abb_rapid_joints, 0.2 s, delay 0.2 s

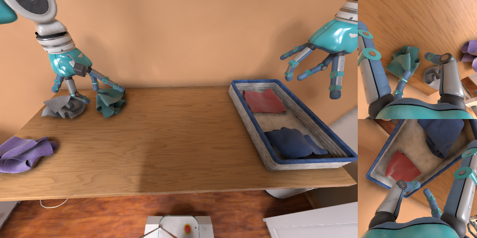R joints 54 63 -60 93 83 -78 -53, 477 -335 168, 1 9 -100, -4 100 9, 16, tips 0 -1 119, 98 0 106, 0 28 123, -97 0 107. L joints 45 45 -50 91 -117 89 -134, 472 268 116, 1 -1 -100, -100 -1 -1, 45, tips 0 28 124, 98 0 107, 0 -30 123, -99 0 106. Torso joints 631. Base. Head 0 48. Camera 155 0 353, 67 0 -74, 0 -100 0
T_ROB_R: MoveAbsJ [54.0,62.7,-60.3,92.8,82.6,-78.4,-53.2], vmax, fine, tool0;
T_ROB_R: g_MoveTo 15.6;
T_ROB_R: Set_thumb [0.0,-0.8,119.3];
T_ROB_R: Set_index [98.5,0.0,106.4];
T_ROB_R: Set_middle [0.0,28.2,123.4];
T_ROB_R: Set_ring [-96.9,0.0,107.2];
T_ROB_L: MoveAbsJ [45.2,45.3,-49.9,91.0,-117.0,89.4,-133.9], vmax, fine, tool0;
T_ROB_L: g_MoveTo 45.1;
T_ROB_L: Set_thumb [0.0,28.4,123.5];
T_ROB_L: Set_index [98.3,0.0,106.6];
T_ROB_L: Set_middle [0.0,-30.0,123.1];
T_ROB_L: Set_ring [-98.9,0.0,105.9];
Set_torso [631.0];
Set_base [0.0,0.0,0.0];
Set_head [0.0,48.0];

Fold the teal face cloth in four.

T_ROB_R: MoveAbsJ [54.0,62.7,-60.3,92.8,82.6,-78.5,-53.2], vmax, fine, tool0;
T_ROB_R: g_MoveTo 15.0;
T_ROB_R: Set_thumb [0.0,-0.7,119.2];
T_ROB_R: Set_index [99.0,0.0,105.5];
T_ROB_R: Set_middle [0.0,27.8,123.3];
T_ROB_R: Set_ring [-98.3,0.0,105.8];
T_ROB_L: MoveAbsJ [45.5,44.8,-50.6,89.5,-117.0,88.6,-136.8], vmax, fine, tool0;
T_ROB_L: g_MoveTo 46.0;
T_ROB_L: Set_thumb [0.0,29.4,123.5];
T_ROB_L: Set_index [98.7,0.0,106.5];
T_ROB_L: Set_middle [0.0,-30.1,123.0];
T_ROB_L: Set_ring [-99.3,0.0,105.6];
Set_base [-0.1,0.0,0.0];
Set_head [0.1,48.0];
